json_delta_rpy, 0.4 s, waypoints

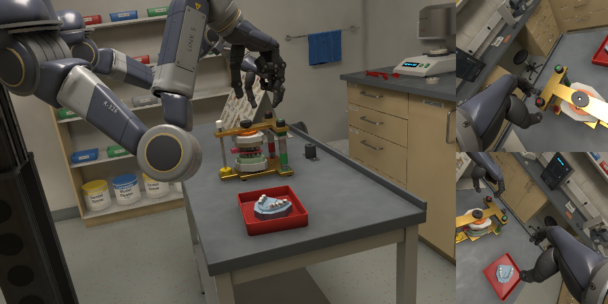R 486 -202 273, 0 0 -100, 94 33 0, 70, tips 15 4 124, 24 89 125, 6 90 125, -10 40 66, -21 39 60. L 577 71 182, 0 -1 -100, -85 52 -1, 45, tips 16 -17 124, 24 -77 126, 7 -77 126, -10 -40 61, -21 -39 55. Base. Camera 285 -940 393, 16 94 -31, 97 -21 -13

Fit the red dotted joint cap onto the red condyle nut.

{"right": {"position": {"x": -0.5, "y": 0.5, "z": 0.4}, "thumb": {"thumb_x": 0.1, "thumb_y": 0.1, "thumb_z": 0.0}, "index": {"index_x": -0.2, "index_y": -0.3, "index_z": 0.7}, "middle": {"middle_x": -0.1, "middle_y": -0.7, "middle_z": 0.8}, "ring": {"ring_x": 0.0, "ring_y": 0.0, "ring_z": -0.4}, "little": {"little_x": -0.3, "little_y": 0.5, "little_z": -0.5}}, "left": {"position": {"x": -37.2, "y": 65.5, "z": 45.4}, "rotation": {"roll": 0.3, "pitch": 0.2, "yaw": 4.8}, "grip": 0.72, "thumb": {"thumb_x": -0.9, "thumb_y": 13.0, "thumb_z": -0.1}, "index": {"index_x": 0.0, "index_y": -12.0, "index_z": -0.2}, "middle": {"middle_x": 0.0, "middle_y": -12.5, "middle_z": -0.1}, "ring": {"ring_x": 0.0, "ring_y": 0.0, "ring_z": 2.7}, "little": {"little_x": 0.3, "little_y": 0.5, "little_z": 3.4}}, "base": {"forward": -0.1, "left": 0.0, "turn_left": 0.0}}
